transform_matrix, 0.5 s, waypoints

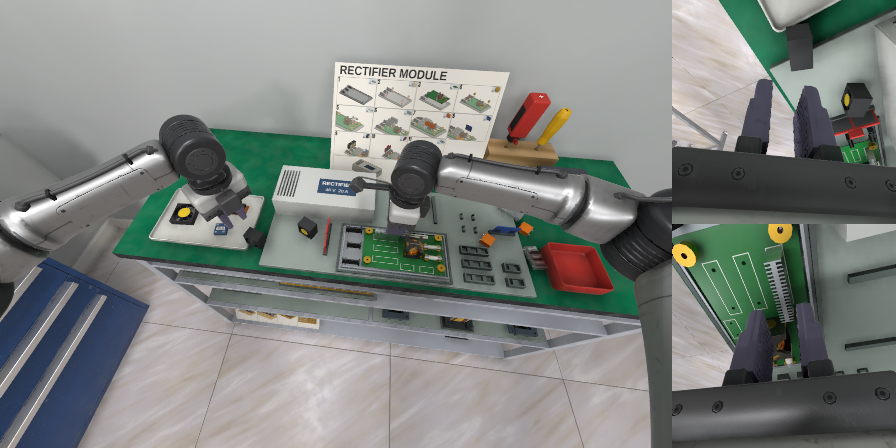R 542 -169 93, 1 1 -100, 97 -25 1, 23. L 556 180 151, 0 0 -100, 64 -76 0, 21. Camera 230 -6 587, 55 -5 -84, -9 -100 0
right matrix: 0.249 0.968 0.012 0.542 0.968 -0.249 0.012 -0.169 0.015 0.009 -1.000 0.093; gripper: 0.023
left matrix: 0.764 0.645 0.002 0.556 0.645 -0.764 0.003 0.180 0.003 -0.001 -1.000 0.151; gripper: 0.021

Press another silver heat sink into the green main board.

right matrix: 0.664 0.734 0.146 0.494 0.730 -0.678 0.087 -0.362 0.163 0.048 -0.985 0.105; gripper: 0.020
left matrix: 0.765 0.644 0.002 0.555 0.644 -0.765 0.002 0.179 0.003 0.000 -1.000 0.151
